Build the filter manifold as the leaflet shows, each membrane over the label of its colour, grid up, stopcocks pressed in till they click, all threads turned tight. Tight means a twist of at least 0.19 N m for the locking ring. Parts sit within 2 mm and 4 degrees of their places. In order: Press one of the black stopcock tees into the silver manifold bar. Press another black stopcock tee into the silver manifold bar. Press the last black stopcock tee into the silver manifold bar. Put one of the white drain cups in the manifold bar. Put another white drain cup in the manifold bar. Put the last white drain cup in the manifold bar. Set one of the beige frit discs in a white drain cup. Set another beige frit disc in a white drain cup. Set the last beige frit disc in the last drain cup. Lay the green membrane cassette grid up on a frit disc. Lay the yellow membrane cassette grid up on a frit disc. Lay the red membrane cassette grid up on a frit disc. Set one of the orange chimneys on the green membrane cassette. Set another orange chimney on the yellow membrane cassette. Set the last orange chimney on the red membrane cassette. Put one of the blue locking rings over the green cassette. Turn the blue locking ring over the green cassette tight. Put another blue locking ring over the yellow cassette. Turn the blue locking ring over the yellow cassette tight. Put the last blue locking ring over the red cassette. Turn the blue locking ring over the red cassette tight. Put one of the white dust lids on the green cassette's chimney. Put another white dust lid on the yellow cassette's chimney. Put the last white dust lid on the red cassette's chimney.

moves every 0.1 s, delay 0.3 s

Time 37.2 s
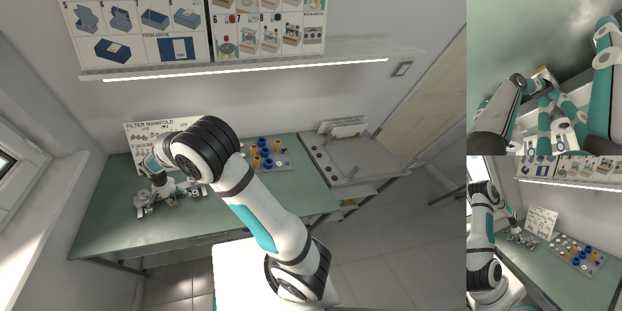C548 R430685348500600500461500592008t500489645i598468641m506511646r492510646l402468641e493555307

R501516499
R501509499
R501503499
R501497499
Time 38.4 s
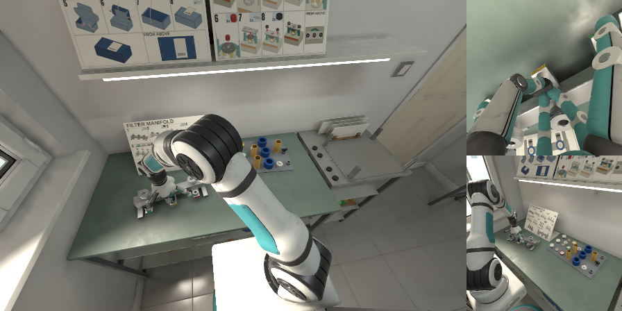C548 R431683347500600500461500592009t500488646i598468641m507511647r492511647l402468641e496554305

hold
Rt500499500m501501500r499501500
Rt500499500
Rt500497500m502502500r498502500
Rt500495500i505499497m503503500r497503500l495498497
Ri510497493l490497493
Ri510497492l489496492
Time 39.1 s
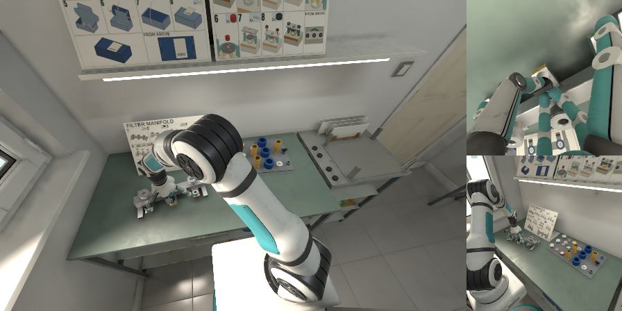C548 R431683348500600500461500592013t500487646i598468641m508513647r492513647l402468641e496553305

R501498499t500498500i508497493m502501500l491497493
R501490499t500497500i506498495m502502500r498502500l494498495
R502481500m502502500l497499497
R505476501500502500500i502499498
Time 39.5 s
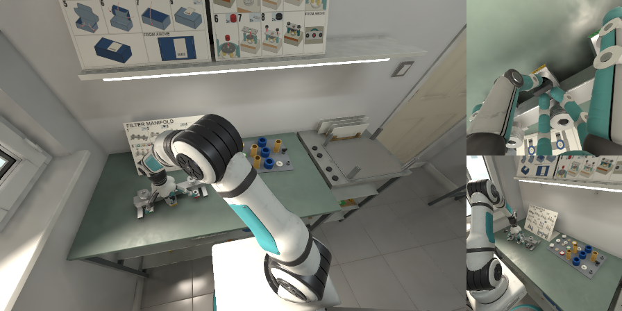C548 R431683348500600500461500592021t500482646i606466635m510515647r489515647l394465635e496553305

R508477503500504500500i501500499
R514483506500508500500l497499497
R520490510500512500500
R526495513500515500500
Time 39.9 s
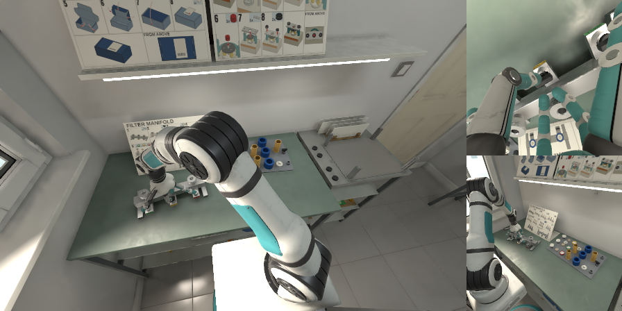C548 R431677348500600500462500593026t500479646i612464630m512517647r487517647l389464631e499550304

R529496515500518500500
R531497516500519500500
R531497516500519500500
R530497516500518500500
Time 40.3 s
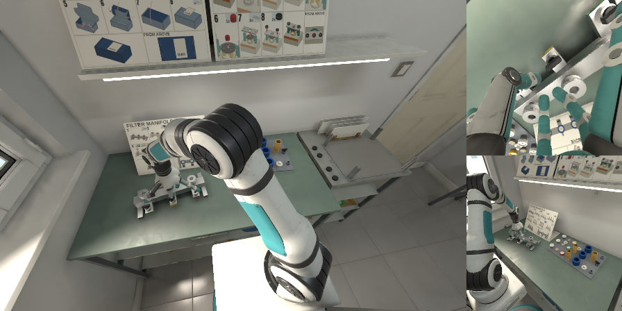C548 R441672353500600500481500598027t500479646i613464629m512517647r487517647l389464630e506546304

R530497516500518500500
R531498516500519499500
R531499516500519499500
R530499516501518500500
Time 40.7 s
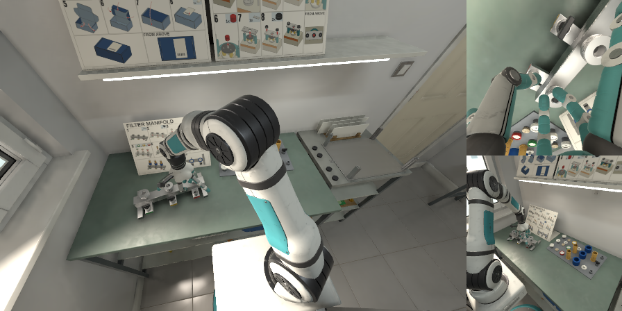C548 R452671359499600499506501600027t500479646i613464629m512517647r487517647l388464630e511544306

R530499516501518500500
R531499516500519500500
R531499516500519500500
R531499516500519499500
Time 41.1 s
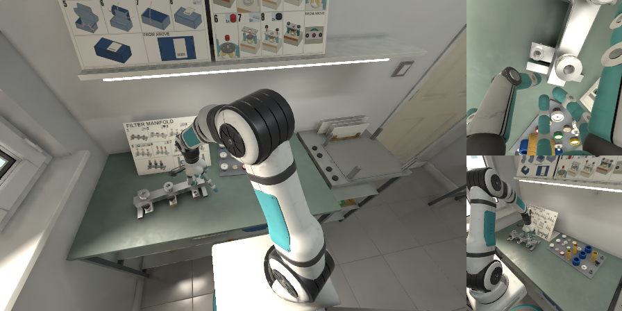C548 R464671367499600500534501594027t500479646i613464629m512517647r487517647l388464630e516542307

R530499516500518499500
R530499516500518500500
R531499516500519500500
R531499516501519500500
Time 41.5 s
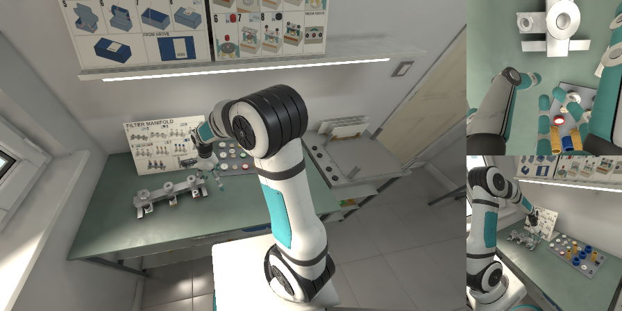C548 R477671374500600499559501581027t500479646i613464629m512517647r487517647l388464630e521542310

R530499516501518499500
R530499516500518499500
R530499516500519500500
R531499515500519500500
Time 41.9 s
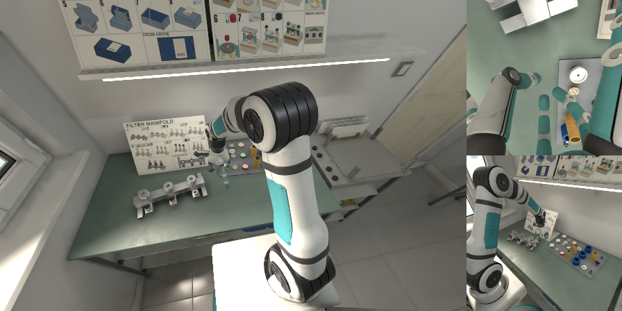C548 R490671381499600500579501561027t500479646i613464629m512517647r487517647l388464630e526542312

R531499515500518500500
R530500516500518500500
R530500516500519500500
R531499516501519499500
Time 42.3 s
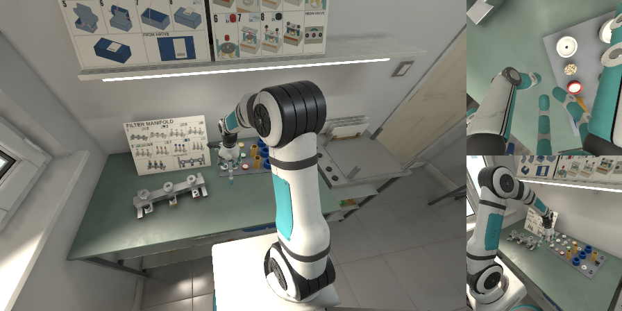C548 R504670389500600499594501533027t500479646i613464629m512517647r487517647l388464630e532542316

R531498516501518499500
R530499516500518500500
R530500516500519500500
R531499516500519500500
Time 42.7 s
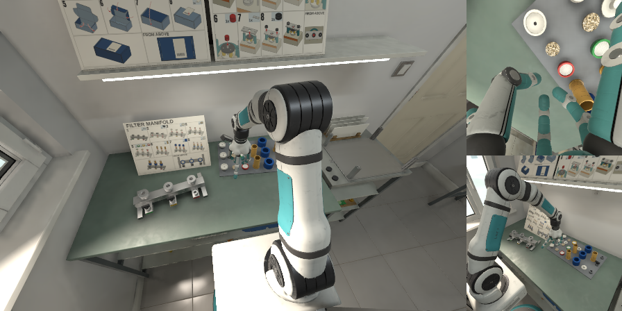C548 R516671396500600500600500509027t500479646i613464629m512517647r487517647l388464630e535544319

R531499515500518500500
R530499516500518499500
R530499516501519499500
R530500516501519500500
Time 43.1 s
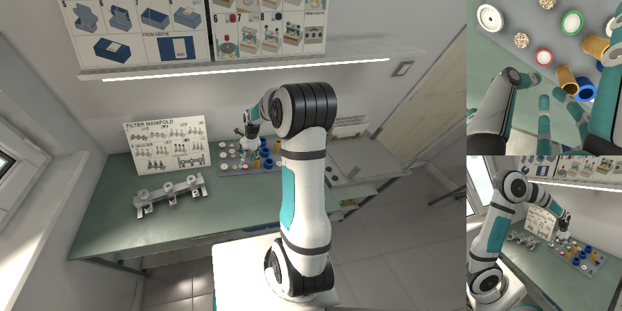C548 R528671403499600499598501481027t500479646i613464629m512517647r487517647l388464630e540546323

R530499516500518500500
R530499516500518500500
R530499516500519500500
R530499516500519499500
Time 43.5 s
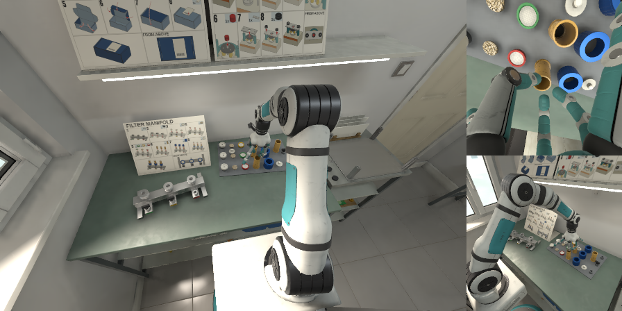C548 R541671411500600500589500454027t500479646i613464629m512517647r487517647l388464630e545549327

R530499516501518499500
R530500515501518500500
R530499516500519500500
R530499516500519500500
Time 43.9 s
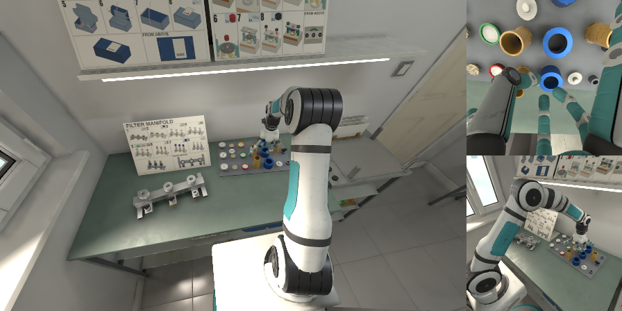C548 R554671418500600499572500431027t500479646i613464629m512517647r487517647l388464630e550553332

R530499516500518500500
R530499515500518499500
R529500515501518499500
R527502515501518500500
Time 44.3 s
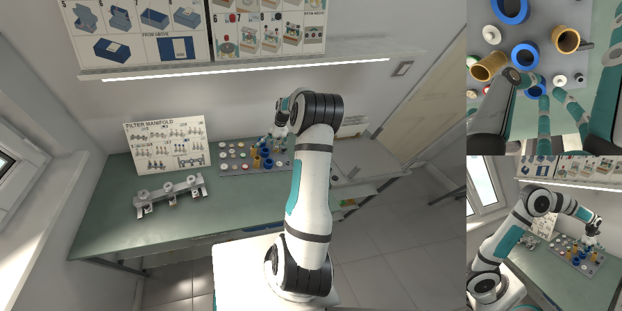C548 R568671426499600499547500412027t500479646i613464629m512517647r487517647l388464630e557560338

R525504513500516500500
R519507510500512500500
R513507506500508500500
R506504503501504499500
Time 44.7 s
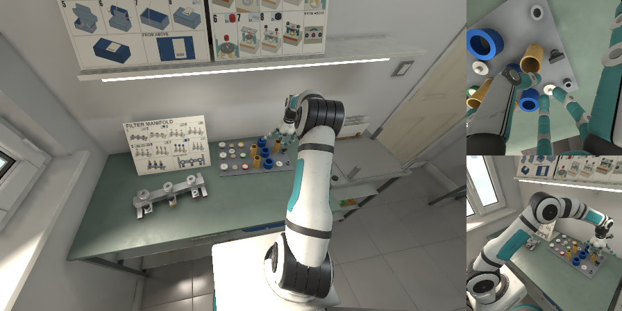C548 R579671432499600500525500403027t500479646i613464629m512517647r487517647l388464630e561566342

R502501500
hold
hold
hold
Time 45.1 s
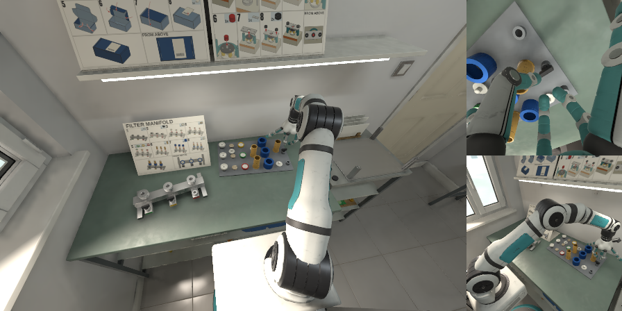C548 R585674436500600499512500401027t500479646i613464629m512517647r487517647l388464630e564571344

hold
R499499499
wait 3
R500508497
R500518496500501500500
R501527496
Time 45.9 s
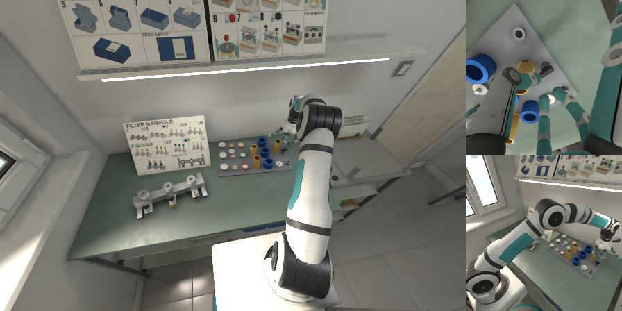C548 R585674436500600500512500401027t500479646i613464629m512517647r487517647l388464630e564571344

R502530496500501500500
R501526497
R500518498
R500508499
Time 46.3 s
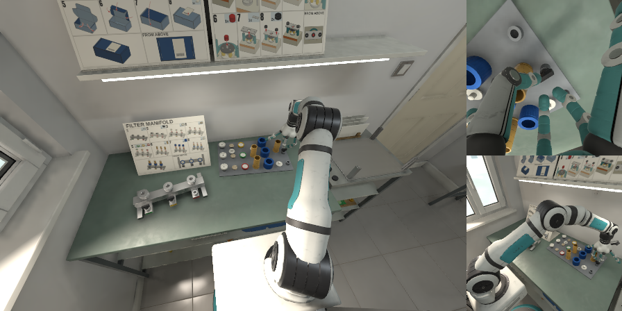C548 R585683435500600500511500401027t500479646i613464629m512517647r487517647l388464630e565575347

hold
R500499499
Rt500503501m498497500r503497500l499500499
Rt500504501m497496500r504496500
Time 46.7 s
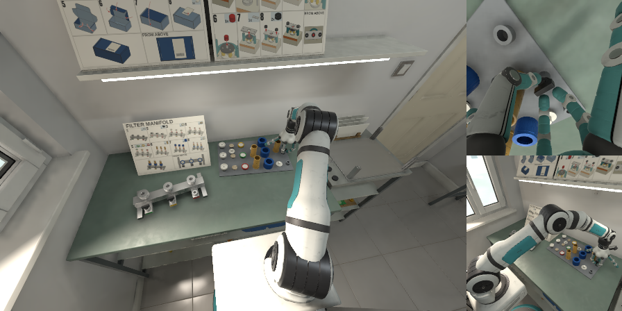C548 R586690434500600500510500401027t500479646i613464629m512517647r487517647l388464630e565577348

Rt500505500m497496500r504495500
Rt500506500m497495500r504495500
Rt500506500m497495500r503495500
Rt500506500m497495500r504495500
Rm496495499r504494499
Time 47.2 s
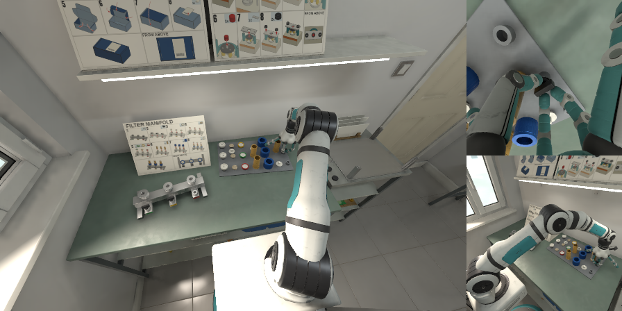C548 R586690434500600500510500401019t500483647i613464629m510514647r490514647l389464631e565577348

Rt500503498m498498498r502497498
Rt500506496i496501504m497496497r503495496l501500500
Ri494502505r503496496l503501502
Ri494502505l503501503
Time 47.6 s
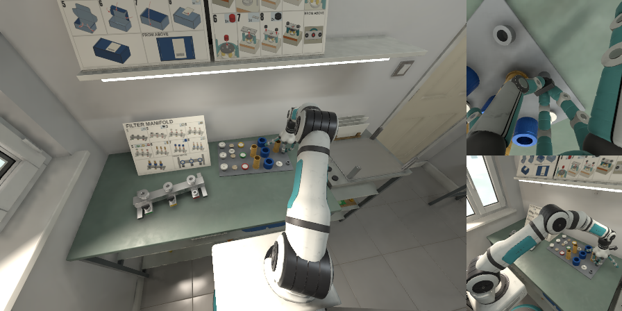C548 R586690434500600500510500401009t500488648i613464629m508511648r493510648l390464631e565577348

Ri495502504l501500501
Ri494502505l501500500
hold
hold
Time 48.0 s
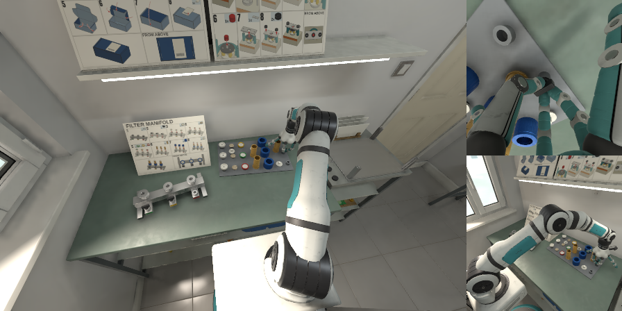C548 R586690434500600500510500401009t500488647i607465634m507510647r493510647l395466636e565577348

R500490499t500505497i499500501l505502503
R500480499l506502504
R499469498500499500500i502499499
R498463498500498501500
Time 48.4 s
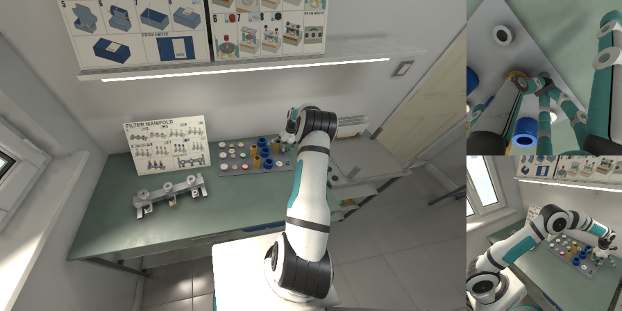C548 R586690434500600500510500401009t500488647i602467638m507510647r493510647l396466636e565577348

R494460496500496501500
R491461494500494500500
R487469491500490500500
R483481489500487500500
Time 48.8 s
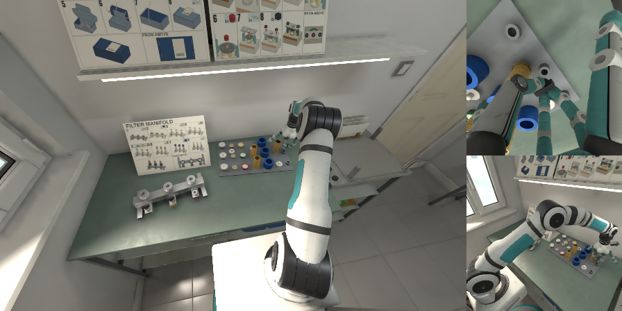C548 R585677434499600500512500401009t500488647i602467638m507510647r493510647l402468640e564569343

R480491487499485500500
R477496485499482500500
R475498484500481500500
R475498484500481500500
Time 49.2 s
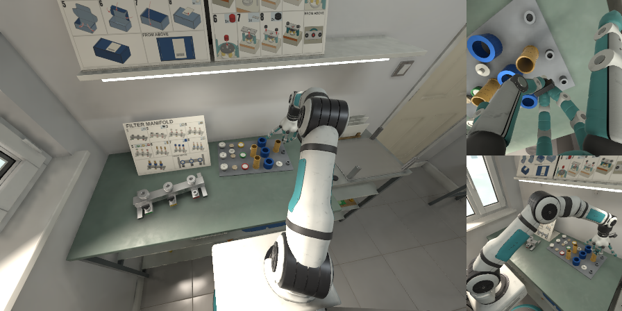C548 R580666431499600500526500403009t500488647i602467639m507510647r493510647l402468640e561562339

R474498484500481500500
R475498484500481500500
R475498484500481501500
R475498484500481501500
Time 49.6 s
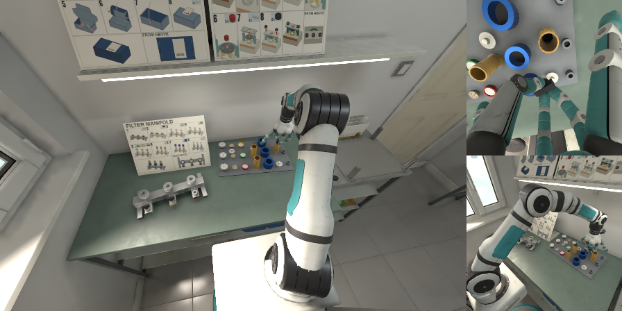C548 R569665425500600500551500414009t500488647i602467639m507510647r493510647l402468640e556556335

R475498484500480500500
R476498485500480500500m498496497r502495498
R475498484500481501500
R475498484500481501500
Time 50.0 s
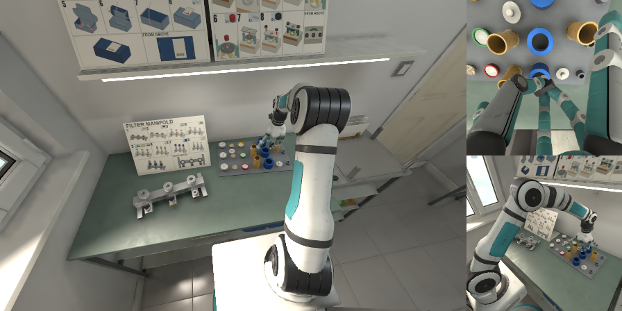C548 R557664417500600500576500435009t500488647i602467639m507510647r493510647l402468640e550550329

R476498484500481500500
R476499484500481500500
R475499484500481500500
R475499484500481500500
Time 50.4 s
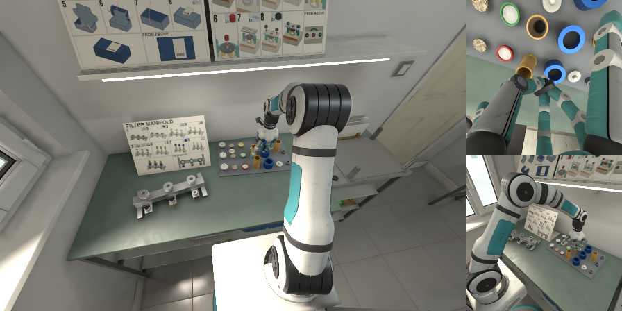C548 R546664411500600500592500460009t500488647i602467639m507510646r493510647l402468640e546546324

R475499484500481501500
R476500484499481501500
R476501484500481500500
R476501485500481500500
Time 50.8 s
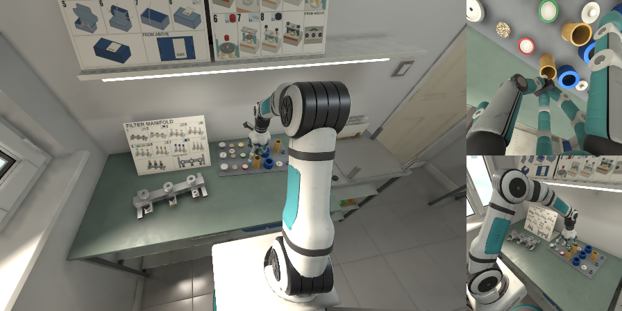C548 R536664405500600500599500485009t500488647i602467639m507510646r493510647l402468640e543544321

R476501484500481501500
R476500484500481501500
R475500484500481500500
R476501484500481500500
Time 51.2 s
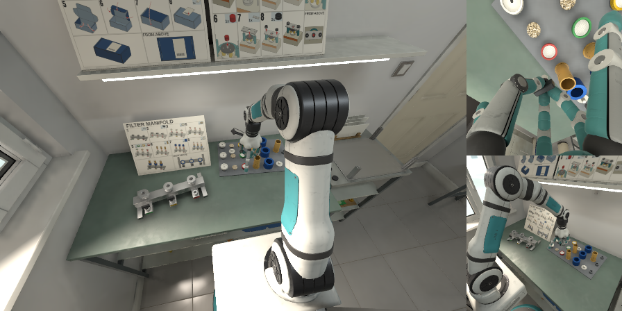C548 R526665398500600500599500514009t500488647i602467639m507510646r493510647l402468640e539542317

R476501484500481501500
R476500485500481501500
R476500484500481500500
R476501484500481500500
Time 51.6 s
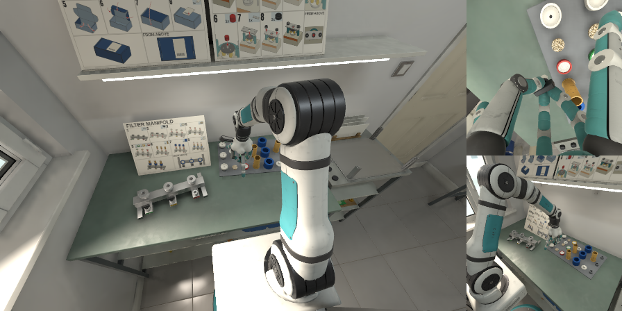C548 R515665392500600500591500542009t500488647i602467639m507510646r493510647l402468640e535540314

R476501484500480501500
R476501484500480501500
R476500485500481500500
R476500485500481500500m499496499r503495497
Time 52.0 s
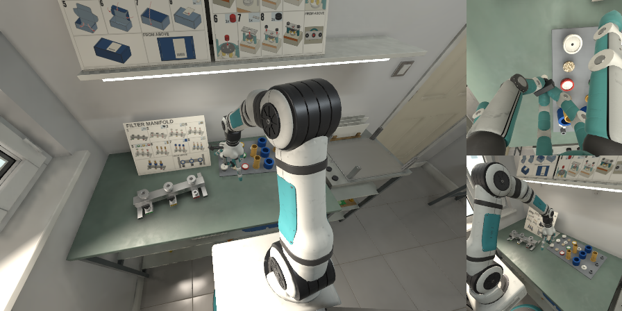C548 R502666385500600500573500569009t500488647i602467639m507510646r493510647l402468640e531539310

R476500484499481501500
R476500484499481501500
R476501484500481500500
R476501484501481500500
